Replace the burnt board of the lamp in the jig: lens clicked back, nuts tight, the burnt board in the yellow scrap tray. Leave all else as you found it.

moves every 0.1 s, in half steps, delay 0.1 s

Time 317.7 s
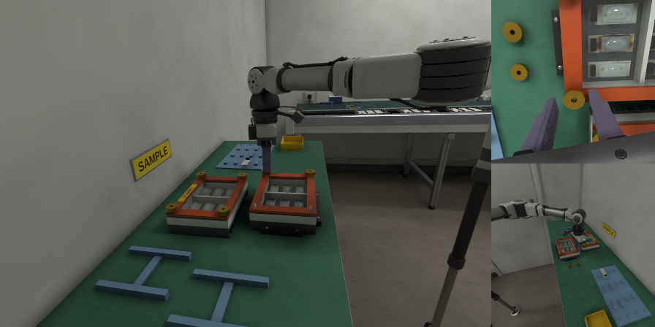C521 R513569413500600500496500400037e578506349

R500514498
R500508500
hold
hold
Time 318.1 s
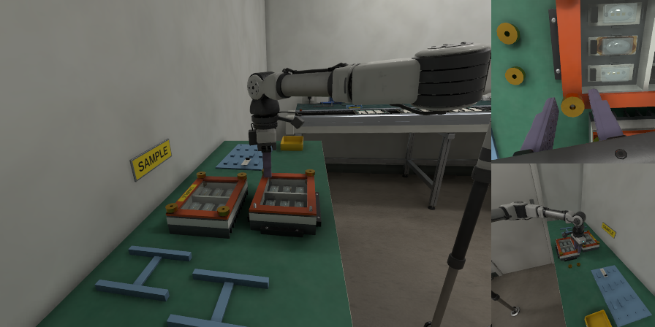C521 R514572413501600500496500400037e578508349

R500500500500500500463
hold
hold
hold
hold
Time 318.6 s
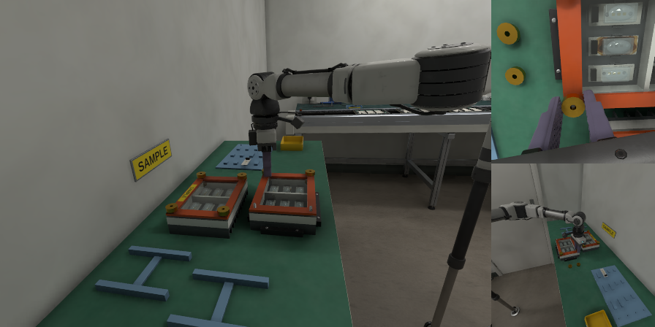C521 R514572413500600500496500400025e578508349

hold
R500500500498476500500
R500500500498436500500
R500500500500406502500e500504500
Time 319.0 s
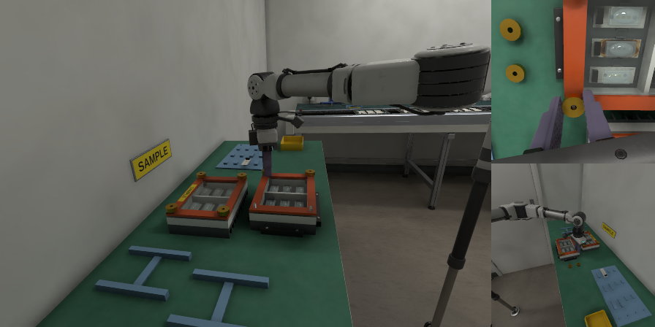C521 R514572413500600499508499400025e577508350

R500500498500394502500
R500500498500390500500e500502500
R499500496500388500500
R499500496498390500500
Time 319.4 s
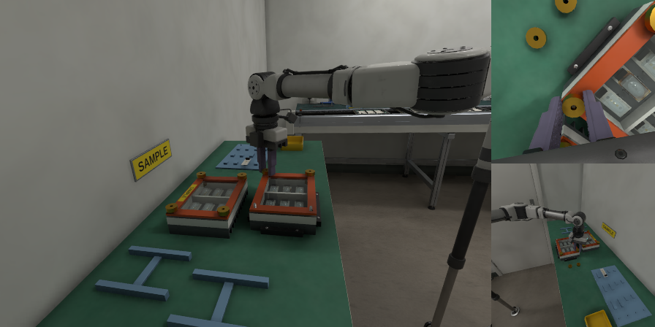C521 R513572413500600500573500432025e578510350

R501500496498390500500e502508500
R503500496500388500500
R504500497500390500500e500504500
R504500499500390498500
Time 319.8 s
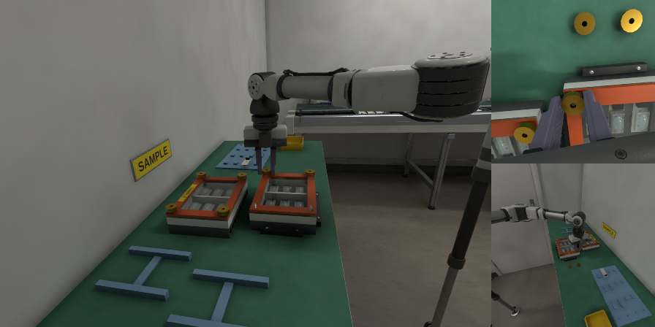C521 R513572413499600500600501501025e578511350

R504500501500390498500
R504500501500390500500e502510500
R504500499500388500500
R502500502500390500500
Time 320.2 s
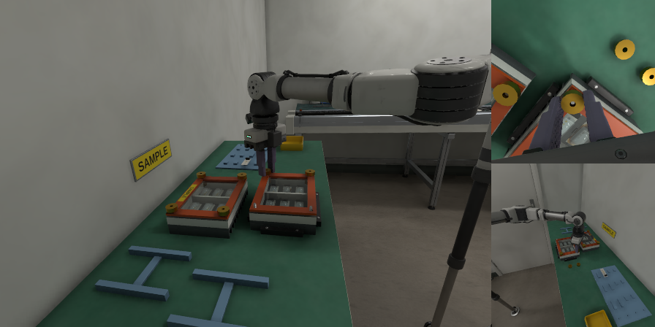C521 R513572412500600499571501571025e578513350

R500502502500390500500e502512502
R500502502500388500500
R500502500500390502500
R500500500500390502500e502510500
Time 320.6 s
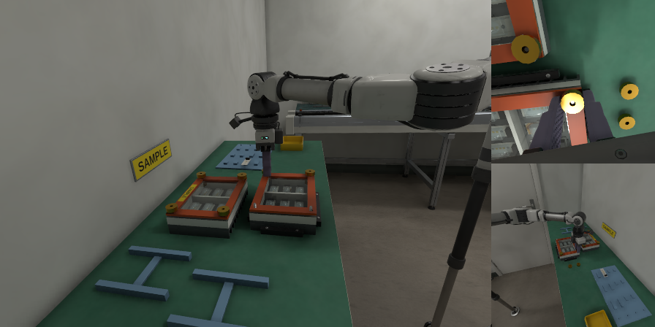C521 R514572413500600499502501600025e578515350

R500500500500390500500
R500500498500390500500
R500500498500388500500e504518501
R502502498498388502500
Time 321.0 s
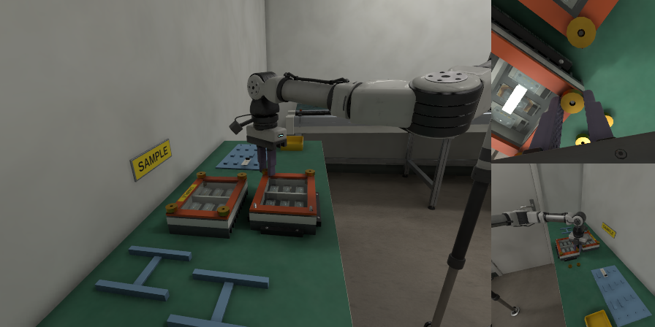C521 R513572413500600500432500573025e578519351

R502502498498392500500e502510502
R501502496500412500500
R503500496500452498500
hold
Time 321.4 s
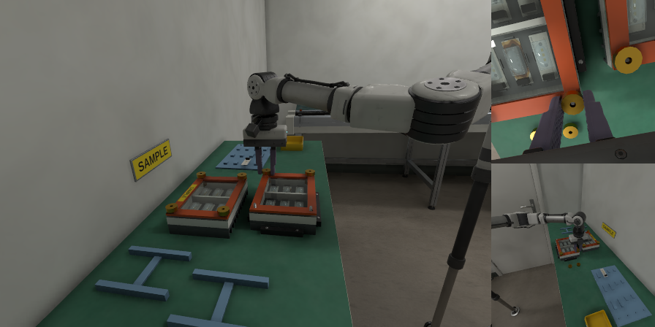C521 R513572413499600500401499516025e579521352

hold
R506500497500500498510
R506500497500500498509
hold
R502500500
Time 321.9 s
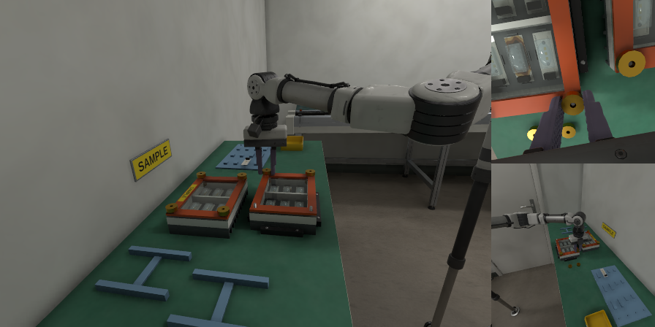C521 R513572413500600500401500514030e579521351

R500502498
R493502475
R487500451
R491498459
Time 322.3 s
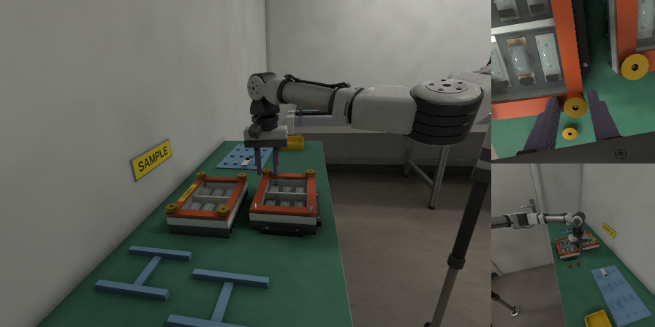C521 R513572411500600500401501514033e579522351

hold
R500500498
R500500500500500500467
hold
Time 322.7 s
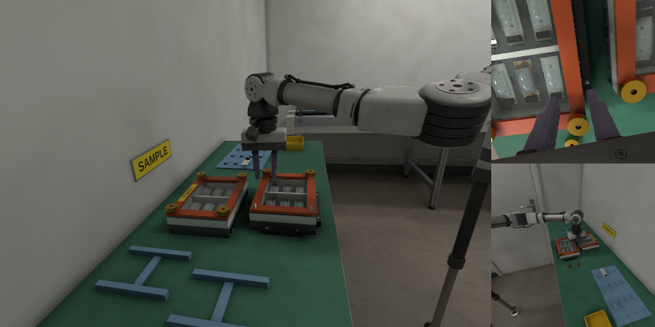C521 R512572406501600500401501514033e581522348

hold
hold
hold
hold
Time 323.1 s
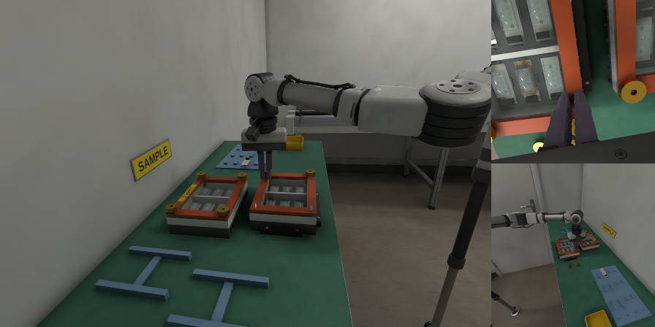C521 R512572406501600500401501514000e581522348

R502500500
R513500504
R524500511
R526500515
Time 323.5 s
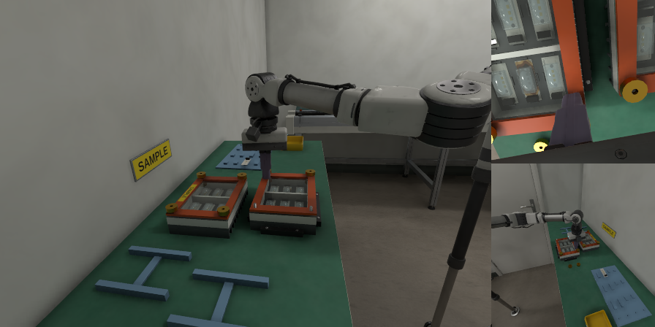C521 R513572406500600500401500514000e581522348

R522500517
R517502534500500500500e493496509
R511502551
R504502558
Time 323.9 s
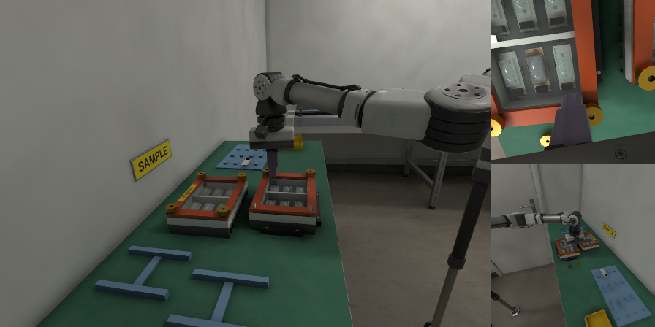C521 R517572408500600499401500513000e582523347

R494502561
R471502558
R451504555
R499506504500500500510 B500500500
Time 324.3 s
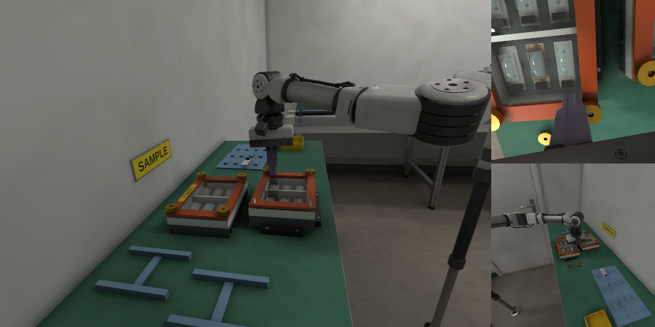C521 R517571410502600495401503511000e579521351

R514508502500500502505
hold
R496502517506502503500
hold
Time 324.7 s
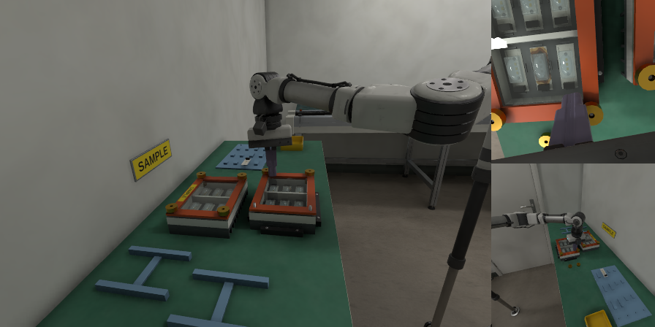C521 R517571409503600492401504510000e579521351

R498502514
R498502512
R499502508
hold
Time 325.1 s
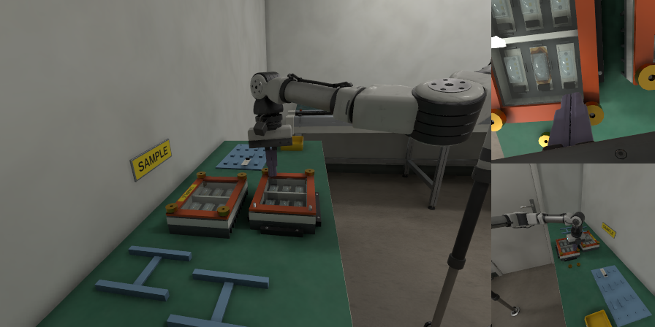C521 R517572409503600493401504510000e579521351

R499502506
R501498504506502501500
R502492502511502505500
R504482501513500504500
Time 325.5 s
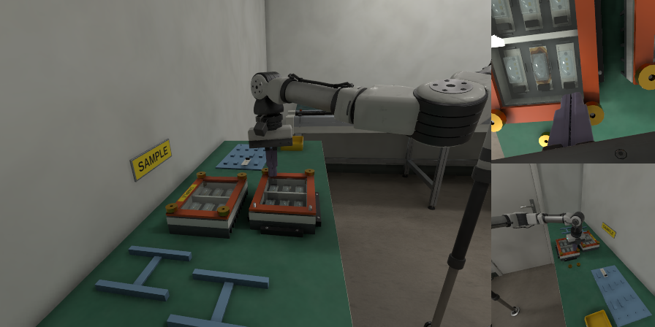C521 R517572409503600494401503511000e580522350

R502468502513502504537
R498474502508534503500e502482488
R496492502502578502500e499478492
R497500504500608502500e496480499
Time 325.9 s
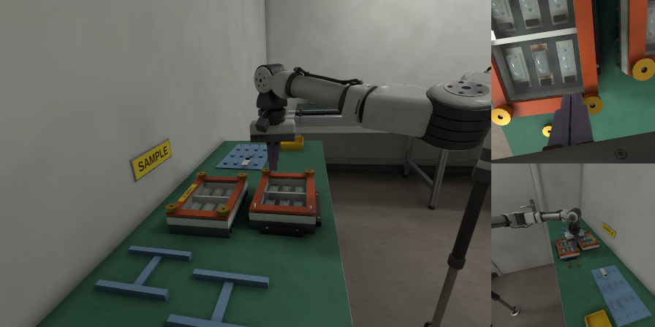C521 R517567409500600502402499519001e582521346

R497500504500618502500
R497498504500618502500e494480501
R497502504498618502500
R497502504498618502500
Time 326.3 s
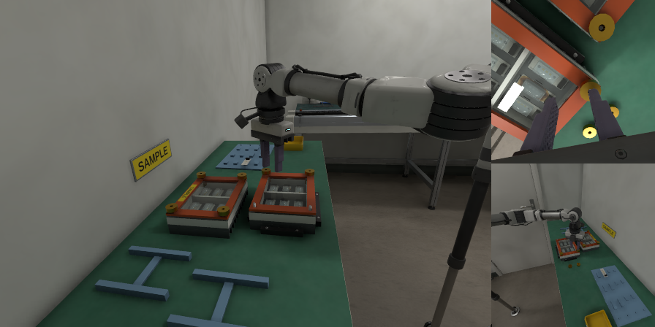C521 R517567410499600502446498584037e581518346

R497500504498618502500e494482503
R497500504500618502500
R496500502500618500500e494480503
R497500504498618500500
